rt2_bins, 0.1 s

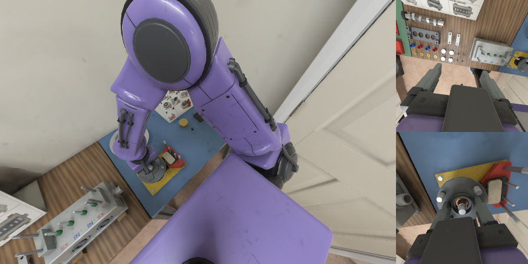R 379 -44 96, 0 0 -100, -1 -100 0, 60. L 421 429 378, 0 0 -100, 0 -100 0, 94. Base. Head -46 56. Camera 101 -51 659, 39 -40 -83, -72 -70 0

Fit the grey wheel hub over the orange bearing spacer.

0 128 128 128 128 128 128 121 128 128 128 128 128 128 0 128 128 128 128 128
